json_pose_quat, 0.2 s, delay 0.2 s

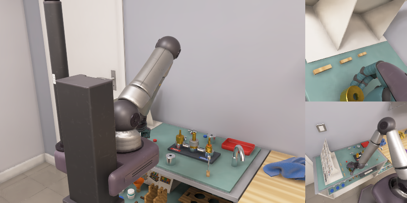R 425 223 45, 0 0 -100, 86 51 0, 35, tips 15 21 124, 24 71 125, 6 71 125, -10 40 59, -21 40 53. Base. Camera -608 -609 724, 77 56 -32, 58 -81 -1
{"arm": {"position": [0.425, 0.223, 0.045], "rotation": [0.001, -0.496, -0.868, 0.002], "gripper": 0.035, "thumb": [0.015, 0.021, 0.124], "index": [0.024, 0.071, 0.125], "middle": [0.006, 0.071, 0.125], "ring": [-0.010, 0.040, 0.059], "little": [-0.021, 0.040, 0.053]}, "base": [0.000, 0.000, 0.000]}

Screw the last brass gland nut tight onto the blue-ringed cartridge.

{"arm": {"position": [0.452, 0.158, 0.099], "rotation": [0.004, -0.300, -0.954, -0.002], "gripper": 0.020, "thumb": [0.016, 0.037, 0.120], "index": [0.023, 0.062, 0.123], "middle": [0.005, 0.062, 0.123], "ring": [-0.010, 0.041, 0.057], "little": [-0.021, 0.040, 0.052]}}
